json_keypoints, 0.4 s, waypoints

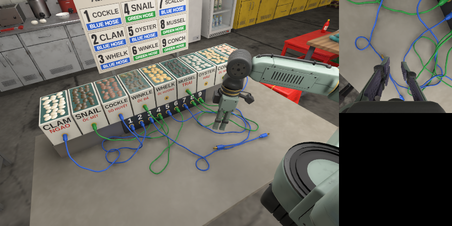R 576 -110 106, 8 9 -99, 81 -59 1, 29. Base. Camera 213 266 608, 68 -31 -67, -47 -88 -6
{"arm": {"points": [567.1, -120.1, 224.9, 556.7, -95.4, 105.4, 596.1, -124.0, 106.0]}, "base": [0.0, 0.0, 0.000]}

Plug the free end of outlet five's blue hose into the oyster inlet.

{"arm": {"points": [523.5, -120.7, 184.0, 505.4, -100.6, 64.6, 551.2, -117.2, 64.8]}}
